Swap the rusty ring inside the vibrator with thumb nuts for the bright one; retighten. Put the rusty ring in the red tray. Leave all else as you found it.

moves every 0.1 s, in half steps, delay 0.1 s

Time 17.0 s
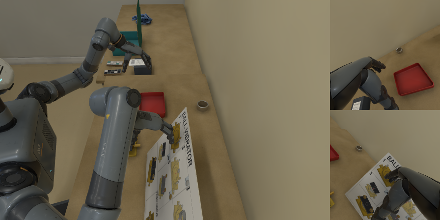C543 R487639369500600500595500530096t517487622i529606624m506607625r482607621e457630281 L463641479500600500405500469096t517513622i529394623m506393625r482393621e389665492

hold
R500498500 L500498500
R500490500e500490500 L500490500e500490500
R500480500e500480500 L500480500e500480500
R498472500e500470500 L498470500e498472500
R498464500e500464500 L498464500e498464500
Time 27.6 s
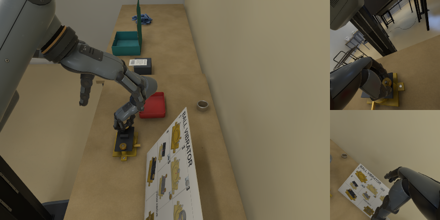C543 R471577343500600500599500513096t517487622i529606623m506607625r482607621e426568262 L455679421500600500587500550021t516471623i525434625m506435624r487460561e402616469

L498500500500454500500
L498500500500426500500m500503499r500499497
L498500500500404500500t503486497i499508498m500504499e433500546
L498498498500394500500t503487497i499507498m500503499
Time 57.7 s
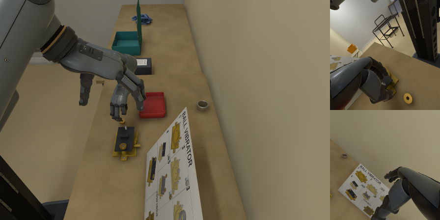C543 R471577343500600500599500513096t517487622i529606623m506607625r482607621e426568262 L450669424500600500536500593041t517482623i526425625m506425624r487460567e380614484

L519498417500556500500
L517498418502556500500
L515500420502554500500
L516500422500552500500
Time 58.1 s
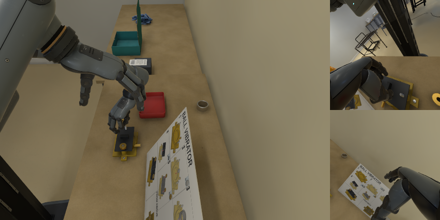C543 R471577343500600500599500513096t517487622i529606623m506607625r482607621e426568262 L453669408500600501568500574041t517482623i526425625m506425624r487460567e400618470

L516498428500548500500
L512498444500538500500
L506500461500526498500
L502500482500512498500
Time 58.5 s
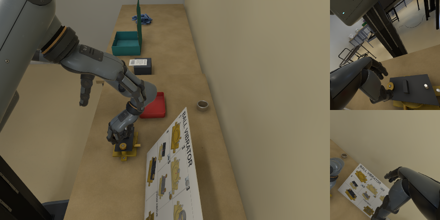C543 R471577343500600500599500513096t517487622i529606623m506607625r482607621e426568262 L456669395500600501586500551041t517482623i526425625m506425624r487460567e411618458

hold
hold
hold
L500514500
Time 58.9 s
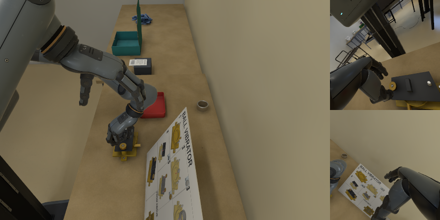C543 R470577343500600500599500513096t517487622i529606623m506607625r482607621e426568262 L456669395500600500587499549041t517482623i526425625m506425624r487460567e411618457

L500526498
L498534498498500500500
L498536498t500497500i500503500m500502500
L498532500t500492500i499508500m500508500
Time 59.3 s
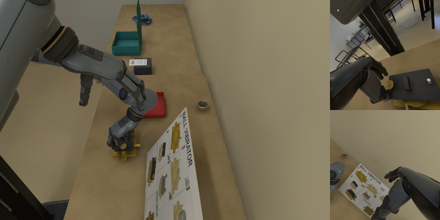C543 R471577343500600500599500513096t517487622i529606623m506607625r482607621e426568262 L456677394500600500587500549038t517481623i526426625m506426624r487460567e411620456

L500524500500500500500t500488500i499512500m500511500
L500514500t500498500i500501500m500501500
Lt500493499i500503499m500502499r500500498
Lt501488497i500506498m500504498r500500497
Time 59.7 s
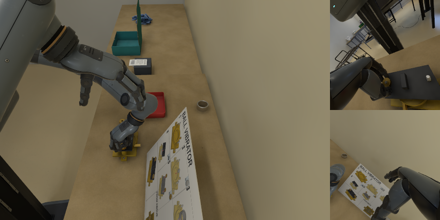C543 R471577343500600500599500513096t517487622i529606623m506607625r482607621e426568262 L456679395500600500587500549025t517473623i525432624m506432624r487460566e410621455

Lt502482495i499510498m500509498
Lm500507498r500500497
Li499509498r500500497
Lt501490497i499507498m500503499
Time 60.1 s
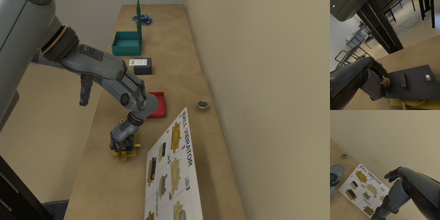C543 R471577343500600500599500513096t517487622i529606623m506607625r482607621e426568262 L456679395500600500587500549020t517471623i525433625m506435623r487460562e410621455

Lr500500497
hold
L498498500r500500497
hold
hold
